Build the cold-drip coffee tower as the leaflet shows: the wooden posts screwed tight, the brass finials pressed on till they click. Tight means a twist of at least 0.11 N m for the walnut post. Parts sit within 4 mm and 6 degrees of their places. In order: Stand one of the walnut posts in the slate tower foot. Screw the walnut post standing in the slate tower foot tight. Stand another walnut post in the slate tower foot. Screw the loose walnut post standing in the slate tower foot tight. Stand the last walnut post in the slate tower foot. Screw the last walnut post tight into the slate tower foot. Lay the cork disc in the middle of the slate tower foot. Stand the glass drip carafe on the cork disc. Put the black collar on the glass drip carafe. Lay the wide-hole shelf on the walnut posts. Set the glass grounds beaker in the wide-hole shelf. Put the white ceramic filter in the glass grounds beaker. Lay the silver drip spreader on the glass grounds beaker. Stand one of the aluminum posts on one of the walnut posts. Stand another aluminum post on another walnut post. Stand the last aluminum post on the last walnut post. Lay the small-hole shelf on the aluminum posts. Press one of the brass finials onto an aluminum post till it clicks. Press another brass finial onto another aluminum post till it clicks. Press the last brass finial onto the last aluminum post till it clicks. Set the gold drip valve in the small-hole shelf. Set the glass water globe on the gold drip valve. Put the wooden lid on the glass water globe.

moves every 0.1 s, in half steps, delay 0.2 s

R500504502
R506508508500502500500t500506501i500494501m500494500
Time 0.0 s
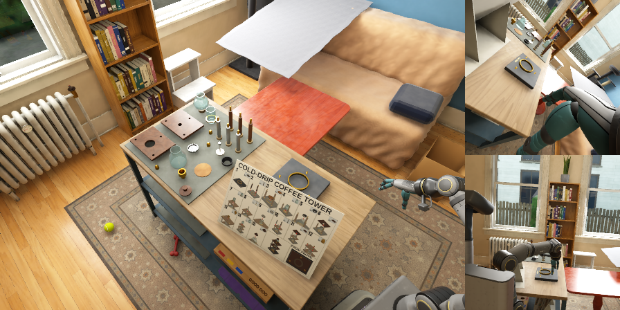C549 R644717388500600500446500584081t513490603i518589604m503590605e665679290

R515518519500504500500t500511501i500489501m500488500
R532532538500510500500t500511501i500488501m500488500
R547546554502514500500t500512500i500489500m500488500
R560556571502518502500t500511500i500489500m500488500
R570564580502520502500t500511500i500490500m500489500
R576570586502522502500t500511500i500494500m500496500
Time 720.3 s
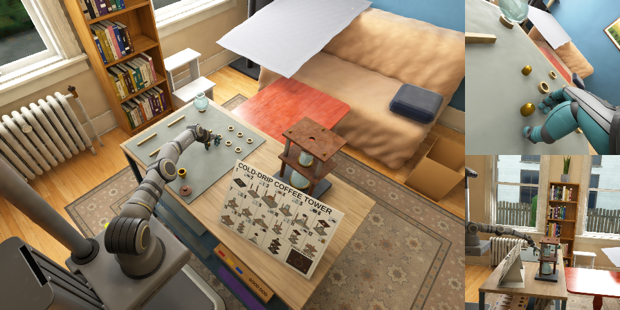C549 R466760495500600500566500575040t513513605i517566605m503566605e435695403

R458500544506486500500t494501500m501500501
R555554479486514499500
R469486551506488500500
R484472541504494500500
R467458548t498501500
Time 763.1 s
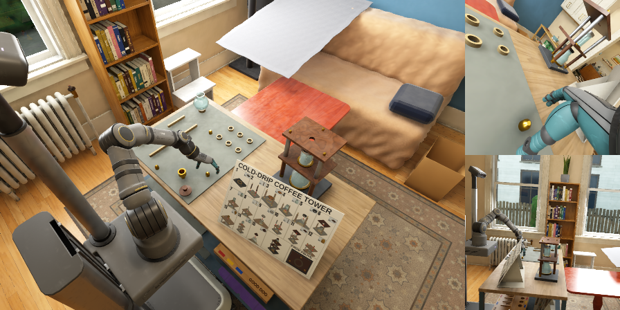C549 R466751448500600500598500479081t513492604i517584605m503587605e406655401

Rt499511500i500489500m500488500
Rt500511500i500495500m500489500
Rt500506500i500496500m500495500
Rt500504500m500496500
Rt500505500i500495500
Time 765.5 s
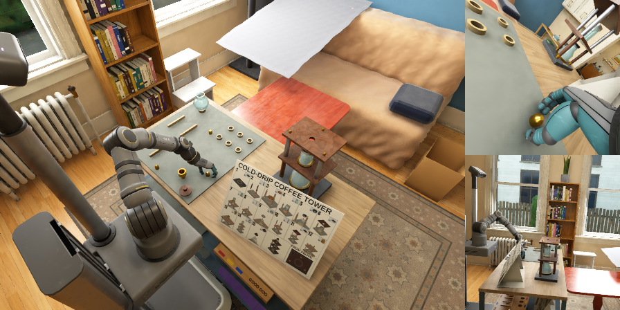C549 R466760448500600500598500479036t513515605i518563605m503563605e406661404

Rt500505500i500495500m500495500
Rt500505500i500495500m500495500
Rt500505500i500494500m500495500
Rt500505500i500494500m500495500
Rt500505500i500494500m500495500
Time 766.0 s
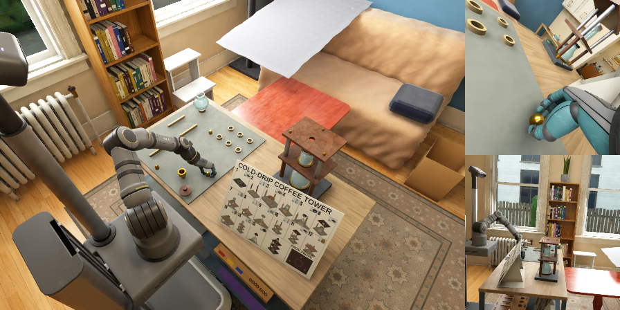C549 R466760448500600500598500479021t513522605i518556605m504555605e406661404

Rt500501500m500495500
Ri500499500m500494500
Ri500500499m500494499
Rt500505499i500496499m500499499
Rt501512497i499492498m500499499
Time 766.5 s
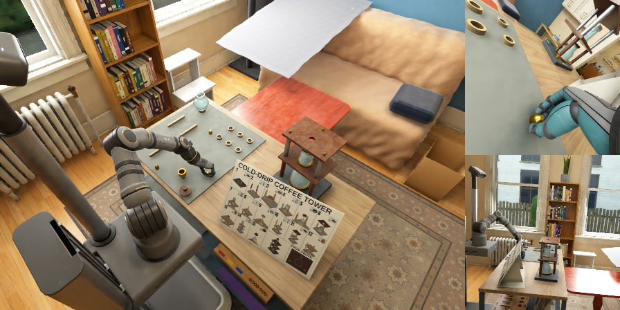C549 R466760448500600500598500479014t513523605i518552606m503548606e406661404

Rt501516495i499490497m500498498
Rt501515496m500497498
Ri500490497m500496498
hold
R502494500t502514496
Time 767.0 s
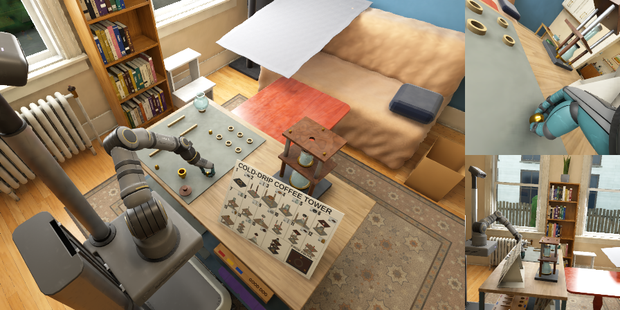C549 R466760448500600500598500479012t512525605i518551606m503548605e406661404

R504478498i499489496
R510454497t502515496
R523428489500498500500t502515495
R539408482500496500500i498489496
R553398473500494500500t502516495
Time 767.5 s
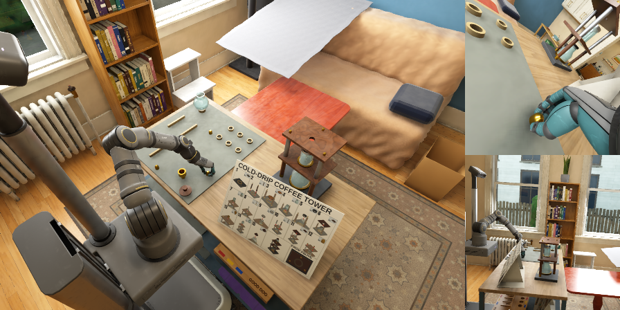C549 R466756448500600500598500479011t512525605i519550606m503548605e406657402

R566392467500494500500t502517494i499487495m501495498
R574390464500494500500t503518494i499487495
R578390464500494500500
R580392462500494500500
R582394462500494500500
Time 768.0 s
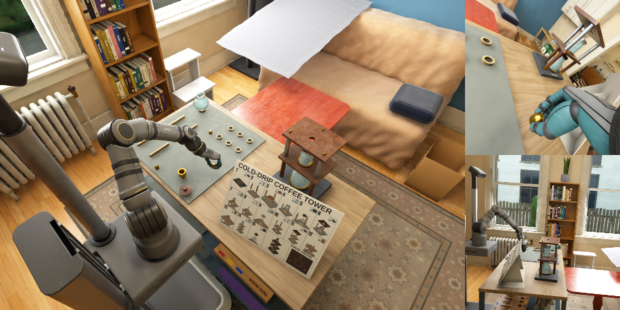C549 R477735443500600500599500483011t512526605i518550606m504548605e412641394

R584396460498494500500
R586398458498494500500
R586398458500494500500
R588398458500492500500
R586398458
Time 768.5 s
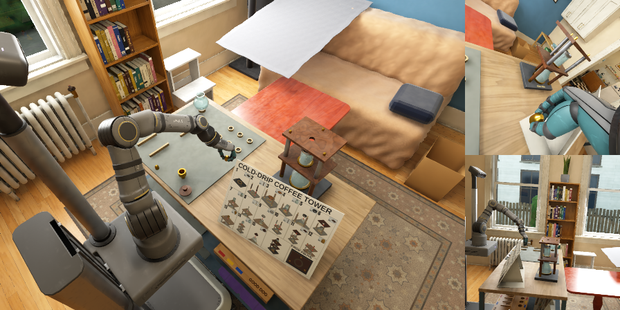C549 R493713435500600500599500487011t513526605i517551606m504548605e421630384

R586398456500492500500
R584398456500494500500
R582402458500494500500
R574410462500494498500
R562424467
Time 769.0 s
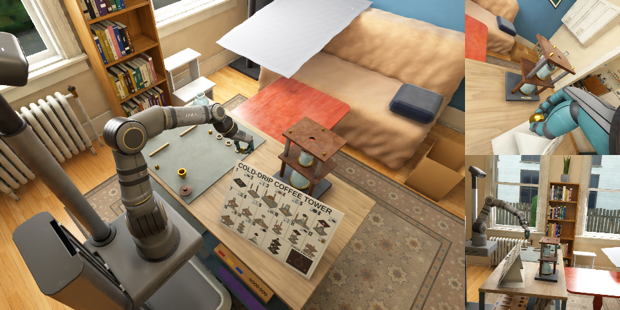C549 R510692427499600500600501492011t513526605i517551606m504548605e430624374

R547444474
R533464484500498500500
hold
R508494496
hold
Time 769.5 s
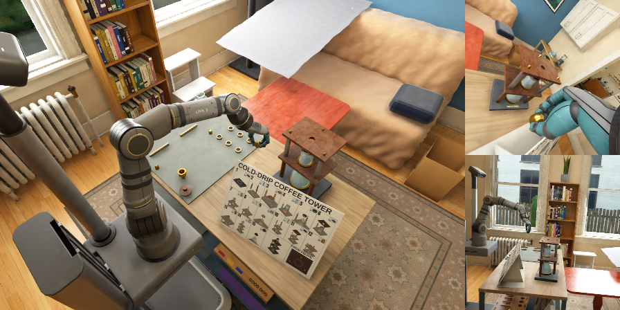C549 R520679422500600500600500495011t513526605i517551606m504548605e434623371

hold
hold
Rt501518494i500486495m500496498
hold
hold
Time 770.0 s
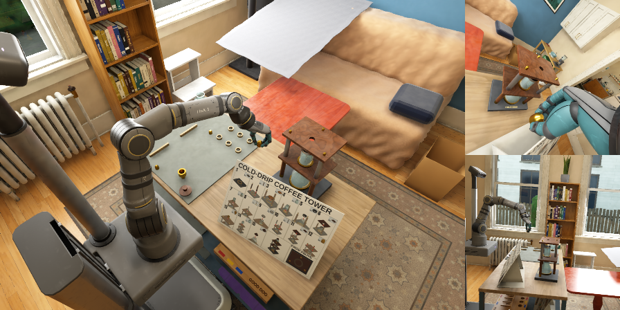C549 R521679421500600500600500495011t513526605i518551606m504548605e434623371

R502504500
hold
hold
hold
hold
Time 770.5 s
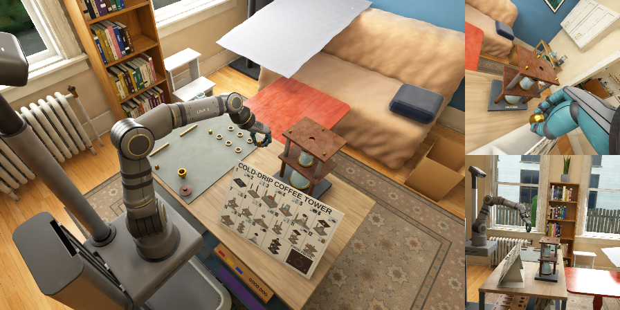C549 R521679421500600500600500495011t511526604i519550606m503548605e434623371

Rt504517494m500495498 B499496500
B498486500
B495474501
B493462501
B491452501
B490443501
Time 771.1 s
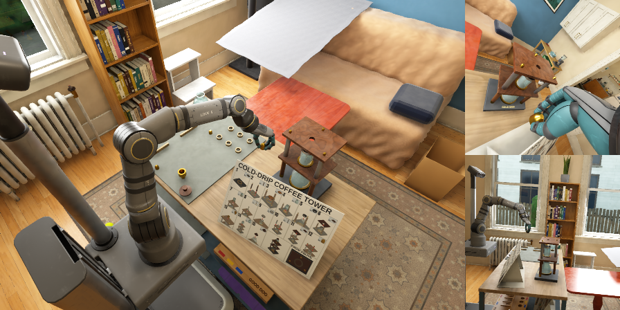C549 R526679414500600500600500495011t512526604i519550606m503548605e440623364

B489436501
B488431501
B488430501
Rt504517494i497486494 B489430502
B491433502
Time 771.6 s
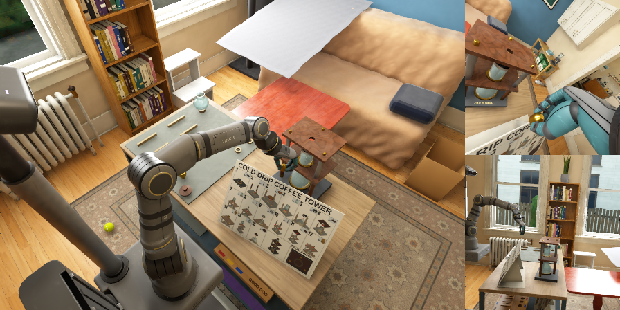C549 R543678387500600501600500496011t512526604i519550606m503548605e459623338

B491438502
B490445502
R509500512 B491454501
R509496512 B492465501
R511496515498500498500 B494477500
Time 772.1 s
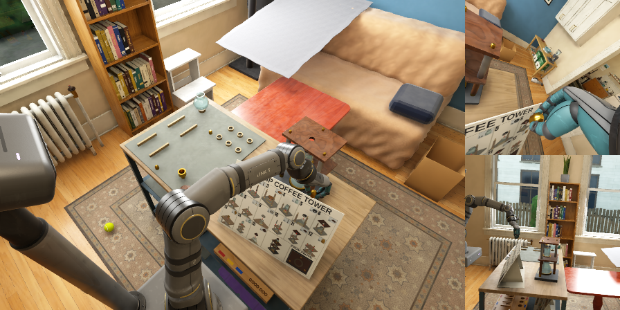C549 R562679364499600500600501496011t514526604i517551606m503547605e478625319

B497488500
B499489501
R507496512500500498500 B500479504
Rt501517495m501497499 B500463506
B500450508
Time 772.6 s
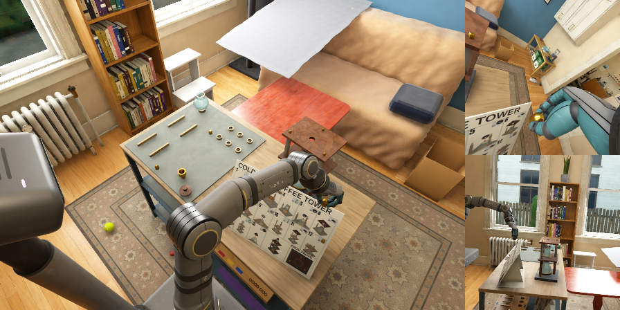C549 R568679359500600499600500497011t514526604i517551606m503547605e484625312

B500443509
Rt500518495 B500442509
B500448508
B500460506
B501477504
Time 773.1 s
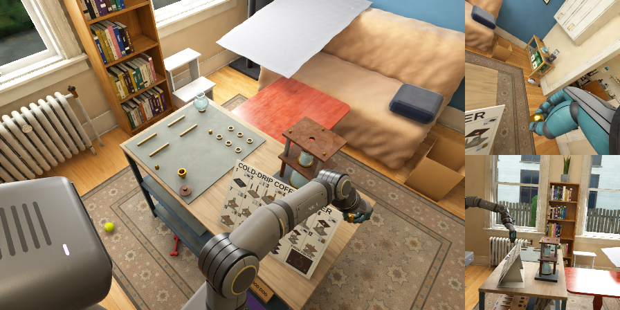C549 R586679343500600500600500499011t513525605i517550606m504547605e502625295

B501491503
B500496507
B499493515
B499487524
B499481532
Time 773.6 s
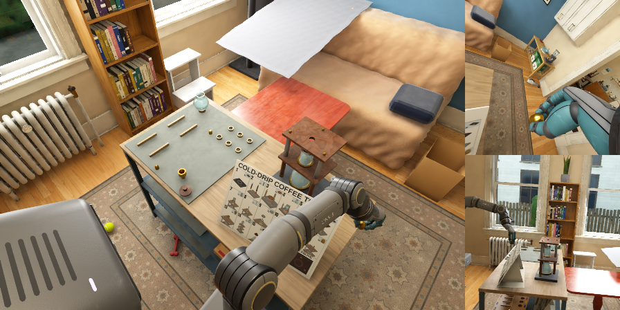C549 R588679342501600500600499502011t513525605i517550606m504547605e507625290

B499477540
B500473547
B500469554
B499464561
R510502497 B497461566
